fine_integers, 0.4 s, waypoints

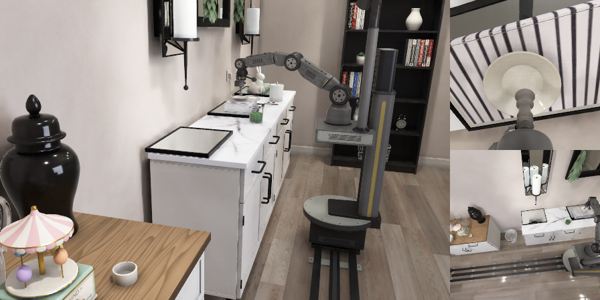R 675 -151 108, 0 0 -100, 3 100 0, 40. Base. Camera 187 2388 525, 22 -93 -29, -97 -23 2
67508,-15149,10805,474,31377,-10,4000,0,0,0

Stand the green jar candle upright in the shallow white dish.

63949,-8799,13805,461,31413,-4,4000,1,-18,0
